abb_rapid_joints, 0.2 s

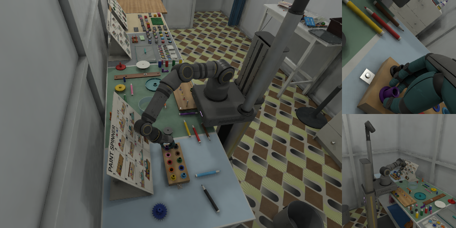R joints -11 71 38 59 -12 88 -133, 403 267 47, -2 -1 -100, -99 11 2, 17, tips 13 23 105, 20 53 105, 6 52 105. Torso joints 573. Base. Camera 519 758 858, -16 -65 -74, -98 19 5
MoveAbsJ [-11.3,70.8,38.4,58.9,-11.6,87.7,-133.1], vmax, fine, tool0;
g_MoveTo 16.6;
Set_thumb [12.7,23.4,104.6];
Set_index [20.0,52.8,105.2];
Set_middle [5.5,52.3,105.4];
Set_torso [572.6];
Set_base [0.0,0.0,0.0];

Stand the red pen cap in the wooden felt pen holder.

g_MoveTo 27.8;
Set_thumb [12.7,19.3,104.6];
Set_index [20.0,59.0,105.3];
Set_middle [5.5,59.3,105.4];
Set_base [0.2,-0.1,0.0];
